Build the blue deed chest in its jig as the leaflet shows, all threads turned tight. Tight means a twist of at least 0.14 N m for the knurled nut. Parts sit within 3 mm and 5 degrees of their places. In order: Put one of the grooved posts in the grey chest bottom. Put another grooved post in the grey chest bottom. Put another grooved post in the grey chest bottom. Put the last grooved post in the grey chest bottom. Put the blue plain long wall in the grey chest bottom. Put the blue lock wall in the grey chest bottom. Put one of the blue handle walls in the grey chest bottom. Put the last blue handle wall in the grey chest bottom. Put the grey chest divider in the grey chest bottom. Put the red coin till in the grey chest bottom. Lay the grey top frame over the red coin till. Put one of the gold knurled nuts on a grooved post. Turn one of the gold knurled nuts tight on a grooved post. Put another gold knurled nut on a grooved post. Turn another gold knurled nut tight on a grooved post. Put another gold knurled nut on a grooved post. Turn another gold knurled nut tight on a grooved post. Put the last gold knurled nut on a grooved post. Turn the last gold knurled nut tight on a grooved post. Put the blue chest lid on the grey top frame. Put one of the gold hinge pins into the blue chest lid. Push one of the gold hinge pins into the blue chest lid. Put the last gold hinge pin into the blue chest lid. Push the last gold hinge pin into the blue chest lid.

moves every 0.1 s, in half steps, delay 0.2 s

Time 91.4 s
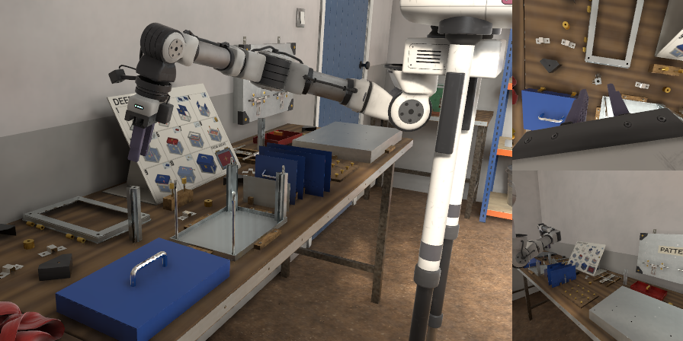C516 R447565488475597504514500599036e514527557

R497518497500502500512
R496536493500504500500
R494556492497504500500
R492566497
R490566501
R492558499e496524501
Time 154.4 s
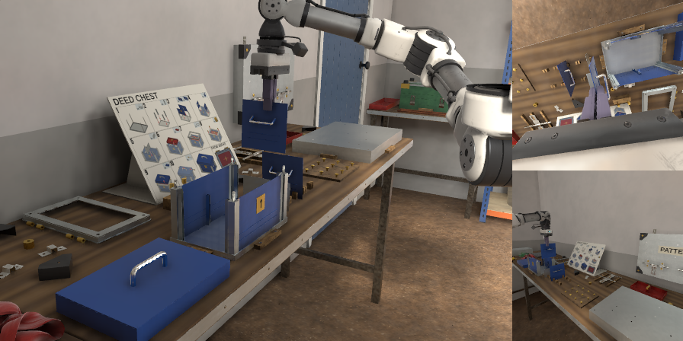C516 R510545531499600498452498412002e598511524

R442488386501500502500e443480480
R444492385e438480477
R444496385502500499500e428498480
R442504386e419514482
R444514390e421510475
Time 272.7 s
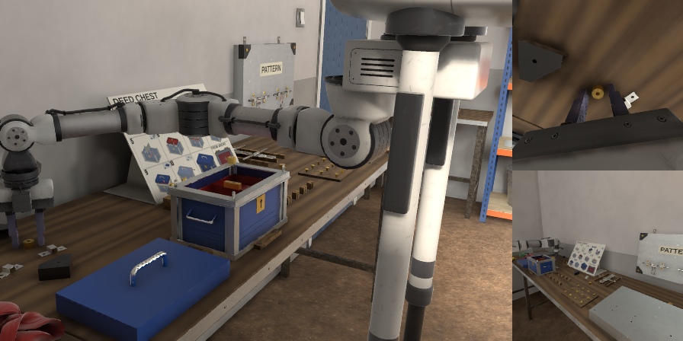C516 R391611476500600499593500536036e473548514

hold
hold
R500496500
R500480500e499480498
R500462500
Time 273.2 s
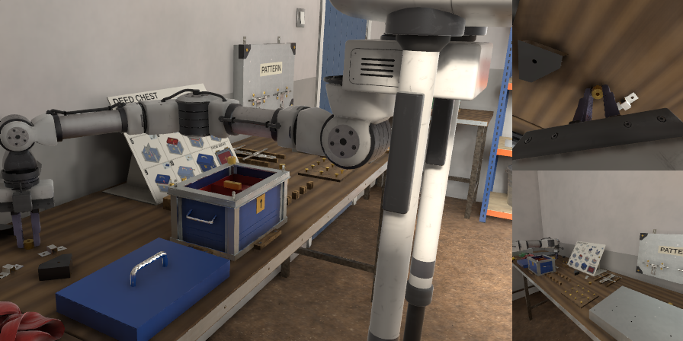C516 R391611477500600499593500536018e473548514

R506458500500498500500
R514462501500492500500
R538462504500478500500
R560454509500464500500
R580448511500450500500e549468563
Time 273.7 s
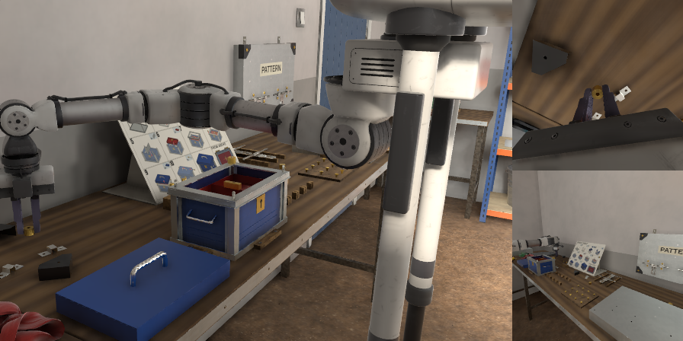C516 R393601477500600499591500541018e476541518

R594446512500442497500e559466566
R603446512500438497500e563470565
R603448512500438500500e565476561
R603448512500438500500e565480555
R603448512500438497500e566482549
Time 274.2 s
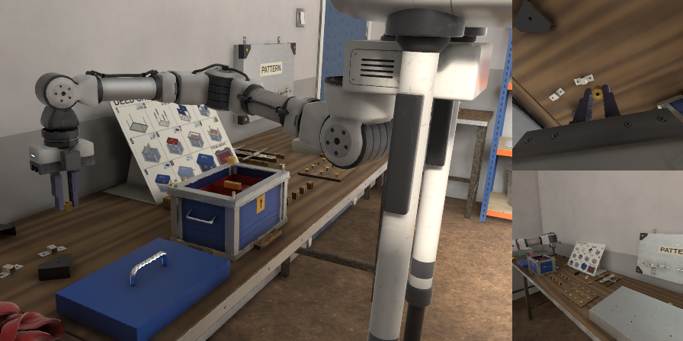C516 R417588480500600500561500579018e492533536

R603448512500438497500e567482545
R603450512502438499500e568488542
R604452514502438499500e568494539
R601456514499438498500e570494535
R591466512499444498500e570480527
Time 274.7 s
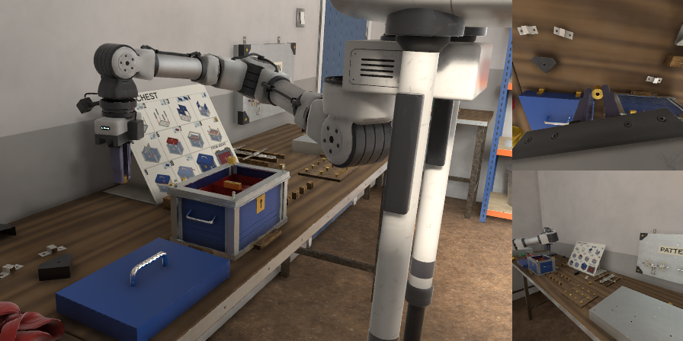C516 R444574484499600501507500600018e510529548

R579478509500452497500e561478519
R555496506500466497500e541494515
R531510502499480498500
R513510502500490500500
hold
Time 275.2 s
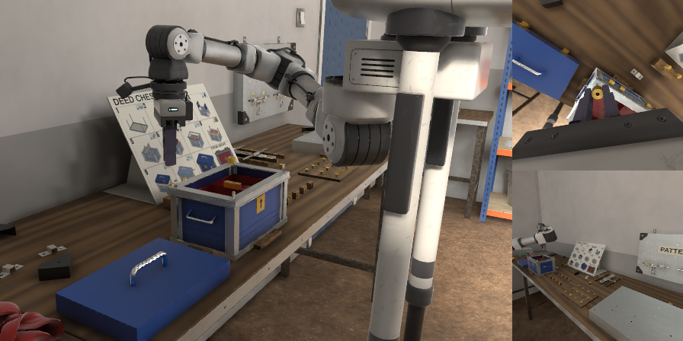C516 R464568486500600500466500594018e524528553

R500500500500500500500
hold
hold
R499504498
R499508498
R499510498
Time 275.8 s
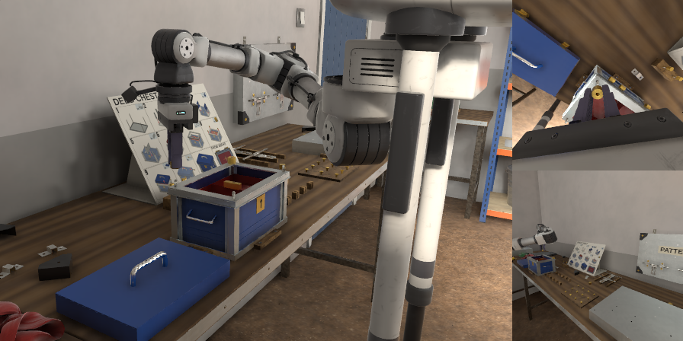C516 R465569486500600500463500593018e524528554

R499510498
R499510498
R499510498499502498500
R499510498
R499510498
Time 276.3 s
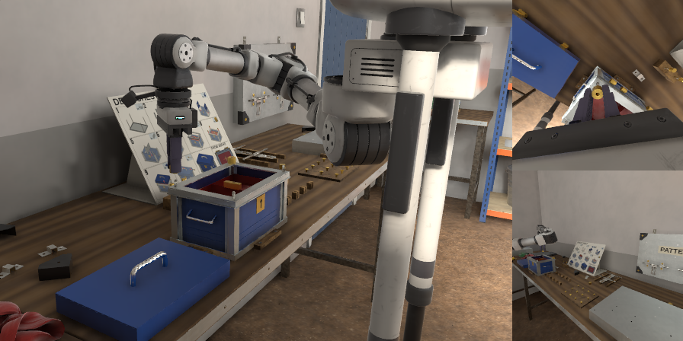C516 R465572486500600500463500593018e524530554

R500510500
R500512500
R501512502
R504510502
R506508500e506498500
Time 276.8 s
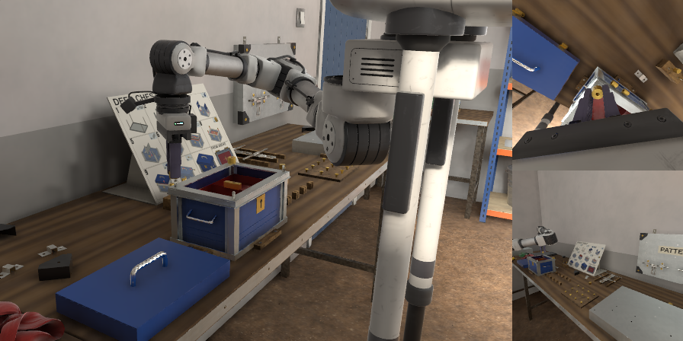C516 R465575486500600499464501593018e523532554

R500500500
R502500499
hold
hold
hold
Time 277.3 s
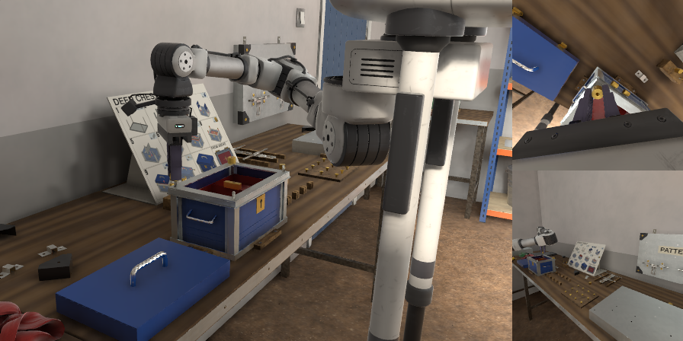C516 R465576486500600499464501593018e524531554

hold
R501500502
R503502500
R502502499
R499502498
R498502501
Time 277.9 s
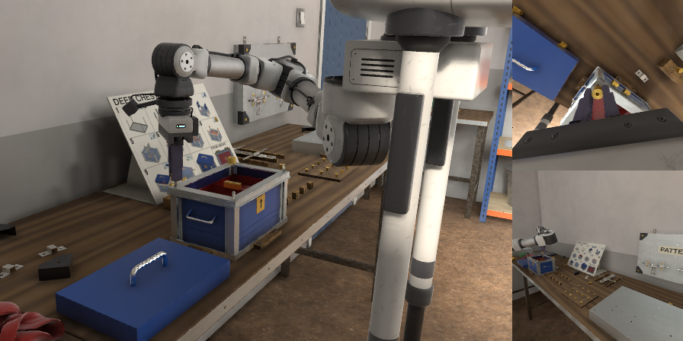C516 R466576486500600499464501593018e524531554

hold
R500502503
R501502504
R503502503
R504502499
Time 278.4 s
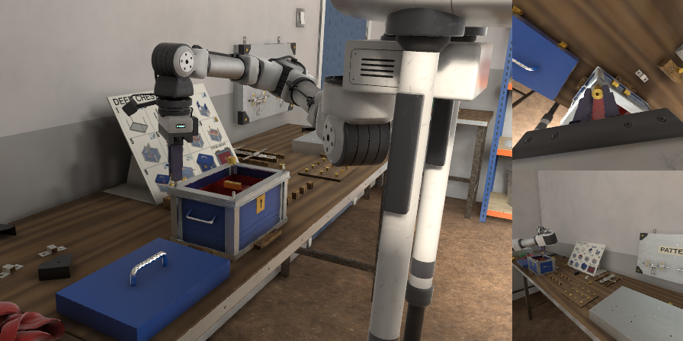C516 R466576486500600499464501593018e524531554

R503502497
R500502497
hold
hold
hold
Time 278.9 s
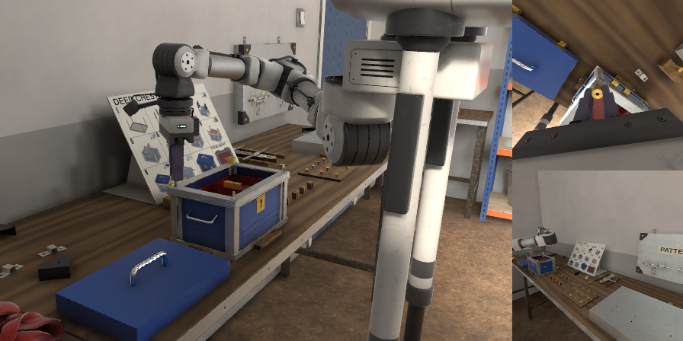C516 R466576486500600500464500593018e524531554

hold
R499502498
R499506498
R499510498
R500500500500500500500
R499494498
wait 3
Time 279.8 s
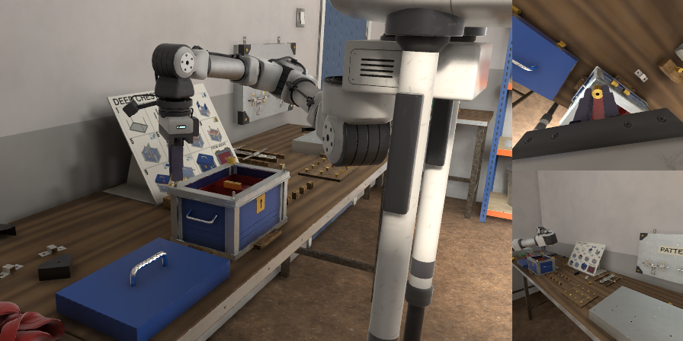C516 R466576486500600500464500593018e524532554

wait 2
R499500496
R498502494
hold
R496502498
R497502500
R498502501
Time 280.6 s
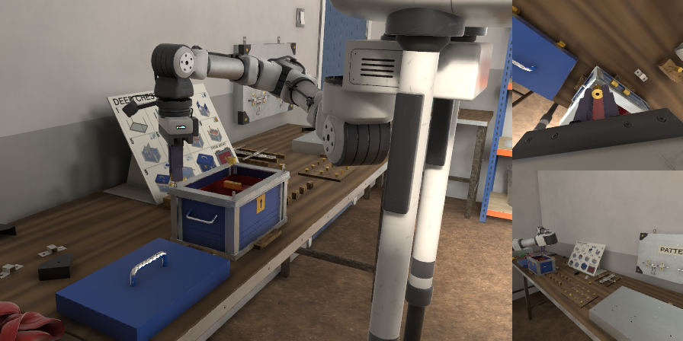C516 R466576486501600501464500593018e524531554

R500502500
R503502500
R504500499
R505500496
R503502495
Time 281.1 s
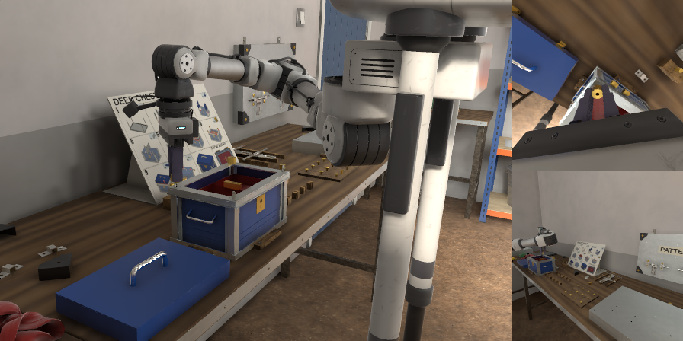C516 R466577486500600500464500593018e524532555

R499502493
R498504494
R495502497
R494502500
R496500501
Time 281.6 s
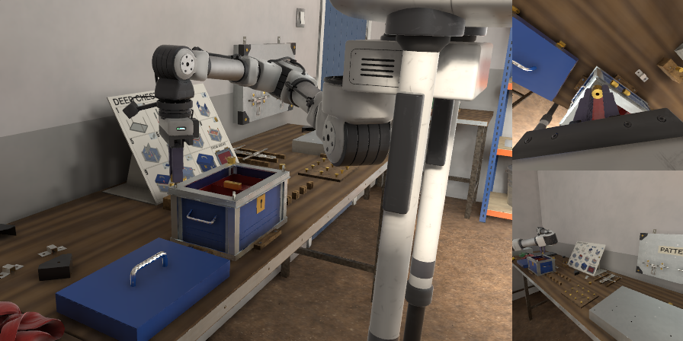C516 R466577486500600501464500593018e523532554

hold
R499502498
hold
R499502498
hold
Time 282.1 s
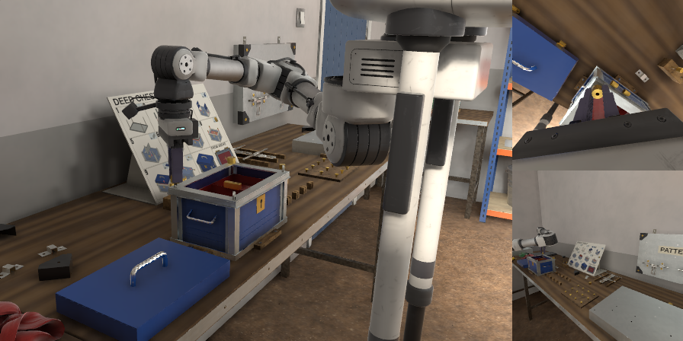C516 R466577486500600500464500593018e524533554

hold
R500502500
R500506500
R499510498
R499512498
R500510497
R500500500
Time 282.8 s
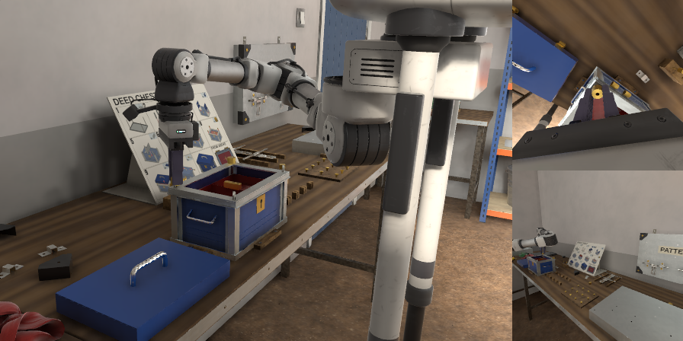C516 R466578486500600500464500593018e524533555

hold
hold
hold
hold
hold
hold
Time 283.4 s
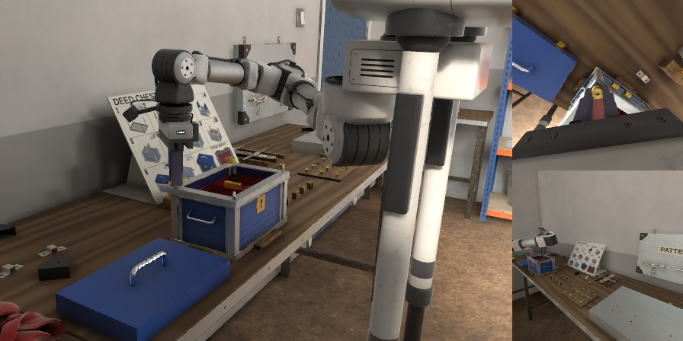C516 R466579486500600500464500593018e524534555

R502498499500508500500
R502498499500546500500
R502498499499588498500e510466497
R500498500499608498500
R500498500500612500500e513456494
R500498500500612500500e515452493
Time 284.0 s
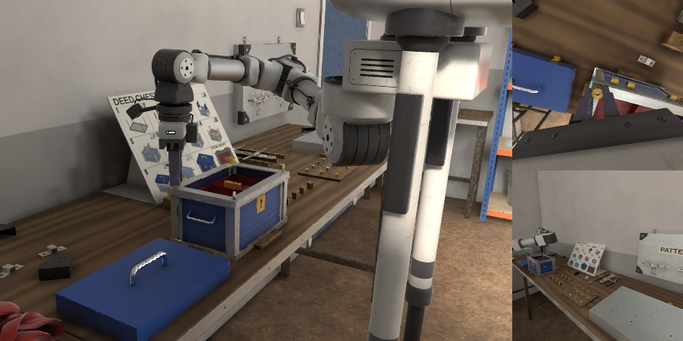C516 R466579486500600500518500598018e525528554

R500500500500612500500e515452490
R500500500500612500500e510470494
R500500500500612500500e504490499
R501500502500612500500e501500502
R501500502498612501500e504502502
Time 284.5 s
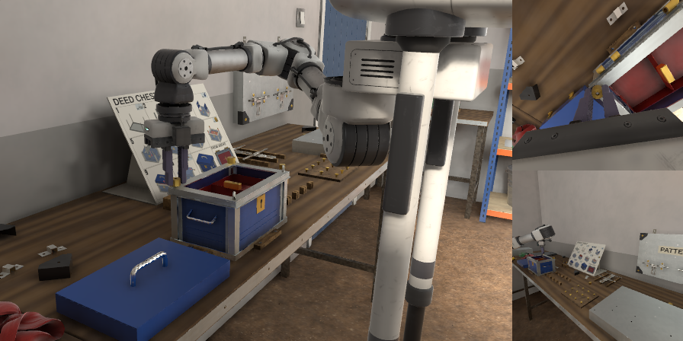C516 R465579486500600500594500533018e528519552

R501500502498612501500e503502500
R503500500500614500500e500502500
R503500500499614498500e500502500
R503500500499612498500e501502502
R503500500499612498500e500500500
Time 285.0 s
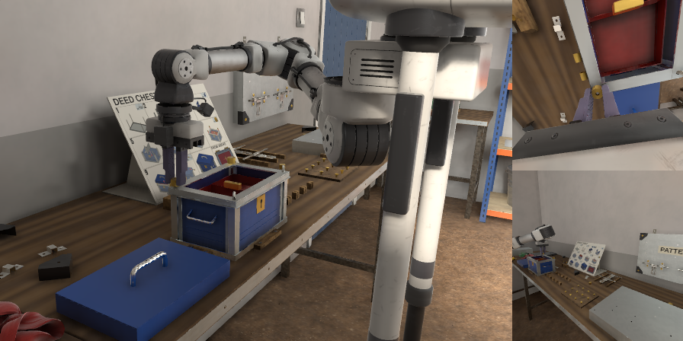C516 R465579486500600500575500434018e528519552

R503500500499612498500e500500500
R503500500499612498500e498504501
R503500500499612498500e500506503
R503500500499612498500
R503500500499612498500e503500500
